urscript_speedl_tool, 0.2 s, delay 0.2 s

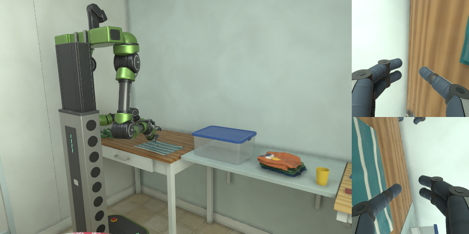R -146 501 1882, 40 16 90, 17 -98 10, 28, tips 0 -23 145, 12 22 147, -12 22 147. L -211 501 2094, 70 37 62, -26 93 -26, 28, tips 0 23 146, 12 -22 147, -12 -22 147. Base. Camera 1400, 0 20 98, 100 2 0

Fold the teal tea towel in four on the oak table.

speedl(in_tool([0.077, -0.079, -0.029, 0.41, -0.79, 1.13]), a=5) # right
rq_move(198) # right
set_thumb([0.000, 0.000, 0.000]) # right
set_index([0.000, 0.000, 0.000]) # right
set_middle([0.000, 0.000, 0.000]) # right
speedl(in_tool([0.004, 0.028, 0.010, -0.40, -0.69, -1.18]), a=5) # left
rq_move(198) # left
set_thumb([0.000, 0.000, 0.000]) # left
set_index([0.000, 0.000, 0.000]) # left
set_middle([0.000, 0.000, 0.000]) # left
set_base([0.000, 0.000, 0.00])
